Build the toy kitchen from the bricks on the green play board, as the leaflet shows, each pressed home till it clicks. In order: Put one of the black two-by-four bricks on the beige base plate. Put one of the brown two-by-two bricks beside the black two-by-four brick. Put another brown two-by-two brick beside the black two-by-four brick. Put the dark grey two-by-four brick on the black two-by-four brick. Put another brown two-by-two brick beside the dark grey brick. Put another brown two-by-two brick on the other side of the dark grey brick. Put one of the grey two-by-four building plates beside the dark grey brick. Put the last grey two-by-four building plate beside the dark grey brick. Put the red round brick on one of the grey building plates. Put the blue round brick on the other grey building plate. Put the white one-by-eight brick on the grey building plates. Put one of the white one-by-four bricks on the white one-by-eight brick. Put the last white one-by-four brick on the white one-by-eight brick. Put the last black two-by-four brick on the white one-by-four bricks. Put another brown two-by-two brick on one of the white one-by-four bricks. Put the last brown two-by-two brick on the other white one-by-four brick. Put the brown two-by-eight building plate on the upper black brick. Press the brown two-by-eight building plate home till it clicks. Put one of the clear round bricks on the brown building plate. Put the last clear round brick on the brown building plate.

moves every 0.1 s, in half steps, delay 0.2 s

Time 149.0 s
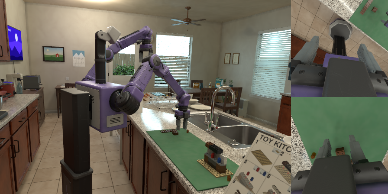C510 R561610576500600499411499455044e508501543 L498498629500600500567500425094e430488608

R486530552502496499500
R495518526
hold
hold
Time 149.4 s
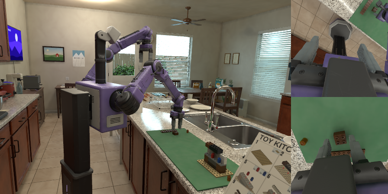C510 R557615589499600499412499453044e510506546 L498499629500600500567500425094e430488608

hold
hold
R497512499
R495524499
R495536499
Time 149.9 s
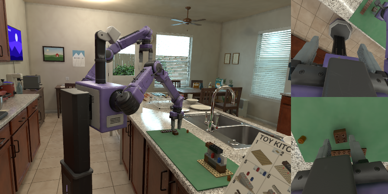C510 R557616590500600500412500453044e510507546 L498499629500600500567500425094e430488608

R496540498
R499532498
hold
hold
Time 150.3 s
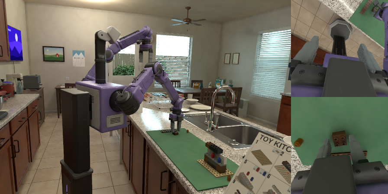C510 R556620590500600500412500453044e511509548 L498499629500600500567500425094e430488608

hold
hold
R500500500500500500460
R500500500500500500460
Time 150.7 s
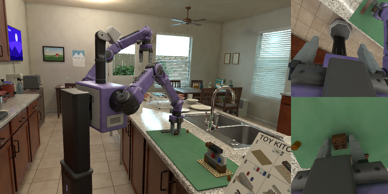C510 R556623590500600500412500453044e512510548 L498499629500600500567500425094e430488608

R500500500500500500469
hold
R500496500
R501474495
R504448484
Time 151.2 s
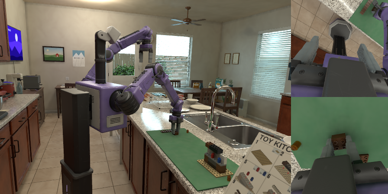C510 R556623590500600500412500453030e512510548 L498499629500600500567500425094e430488608

R516428444500502500500
R529422400500504500500
R540430358500506500500
R546442337501508502500
